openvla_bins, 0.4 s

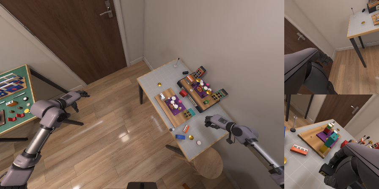R 482 211 778, 1 38 93, -61 -73 30, 17, tips 15 29 125, 22 61 125, 5 61 125, -12 42 56, -28 39 51. L -392 55 705, 0 36 93, -38 86 -34, 96, tips 15 12 123, 26 -105 124, 5 -106 125, -16 -106 122, -40 -102 103. Base. Head 0 69. Camera 1707, 0 -36 -93

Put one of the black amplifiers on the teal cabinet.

104 106 118 128 160 212 7 128 128 128 128 128 128 128 128 128 128 128 128 128 128 128 128 128 128 128 128 128 255 128 128 128 128 128 128 128 128 128 128 128 128 128 128 128 128 128 128 128 128
